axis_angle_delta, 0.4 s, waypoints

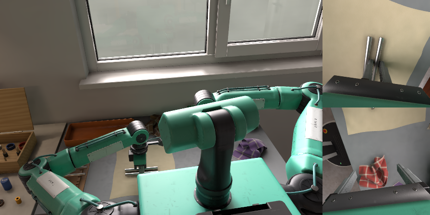R 457 -99 134, -1 0 -100, 100 -7 -1, 110. L 495 147 13, 0 1 -100, -100 9 0, 17. Base. Camera -327 146 829, 85 -10 -52, -14 -99 -4

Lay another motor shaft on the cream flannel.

right position: 0.0 0.0 0.0
left position: 0.0 0.0 1.0
